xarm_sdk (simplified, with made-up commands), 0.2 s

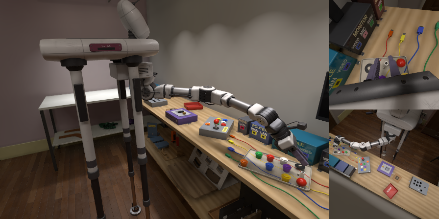R 606 -732 88, 36 -58 -73, -86 -52 -1, 25. Base. Camera -168 -1051 525, 42 85 -31, 89 -45 -3
arm.set_servo_cartesian([606.1, -732.2, 87.7, -179.6, -43.0, -59.1])
arm.set_gripper_position(193)
base.move(0.0, 0.0, 0.0)

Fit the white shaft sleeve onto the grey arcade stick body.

arm.set_servo_cartesian([607.2, -733.5, 80.4, -179.5, -43.3, -59.2])
base.move(0.1, 0.0, 0.0)
